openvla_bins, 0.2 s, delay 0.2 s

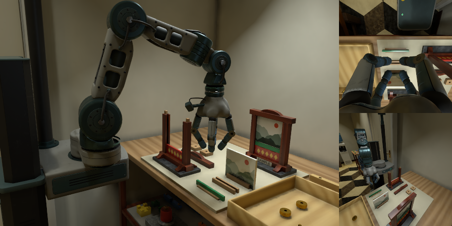R 138 100 907, -1 97 23, 22 -22 95, 35, tips 0 -27 157, 27 0 158, 0 27 157, -27 0 158. Camera 482, 1 -97 -22

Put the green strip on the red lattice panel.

127 156 135 128 128 128 36 128 131 127 122 128 126 128 123 126 133 128 126
